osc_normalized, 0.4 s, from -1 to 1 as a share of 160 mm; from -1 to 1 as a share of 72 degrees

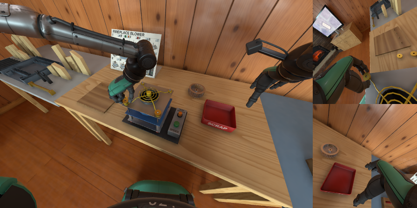R 441 -323 221, 0 0 -100, 82 -57 0, 96, tips 15 -12 123, 21 106 124, 4 106 125, -13 107 122, -28 104 102. L 434 161 170, 1 0 -100, 6 -100 0, 21, tips 13 -27 124, 24 -64 126, 6 -63 125, -10 -43 56, -22 -42 51. Base. Head 4 41. Camera 140 6 487, 66 5 -75, 7 -100 -1

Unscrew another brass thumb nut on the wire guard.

[0.000, 0.000, 0.000, 0.000, 0.000, 0.000, -1.00, 0.000, 0.000, 0.000, 0.000, 0.000, 0.000, 0.000, 0.000, 0.000, 0.000, 0.000, 0.000, 0.000, 0.000, 0.000, 0.000, 0.001, 0.003, 0.005, 0.001, -0.348, 0.32, 0.003, 0.038, 0.001, 0.001, -0.040, 0.001, 0.000, -0.036, 0.001, 0.001, 0.008, 0.021, 0.001, 0.009, 0.015, 0.000, 0.000, 0.000, 0.000, 0.000]
